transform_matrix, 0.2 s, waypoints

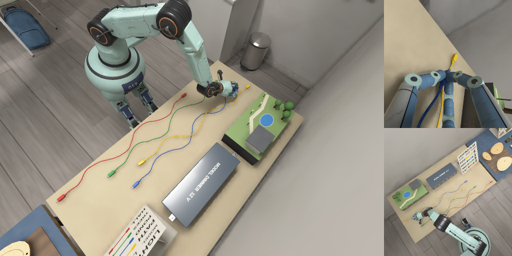R 520 379 44, 27 83 -48, 89 -4 44, 6, tips 0 -14 146, 4 2 145, -12 9 146. Base. Camera 760 -341 880, -26 37 -89, 74 67 6
matrix: -0.353 0.895 0.273 0.520 0.553 -0.036 0.833 0.379 0.755 0.445 -0.482 0.044; gripper: 0.006; thumb: 0.000 -0.014 0.146; index: 0.004 0.002 0.145; middle: -0.012 0.009 0.146
base: 0.000 0.000 0.000

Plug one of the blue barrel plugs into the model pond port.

matrix: -0.197 0.850 0.489 0.531 0.622 -0.277 0.732 0.358 0.758 0.448 -0.474 0.055; gripper: 0.000; thumb: 0.000 -0.005 0.142; index: -0.001 -0.001 0.141; middle: -0.002 0.000 0.140
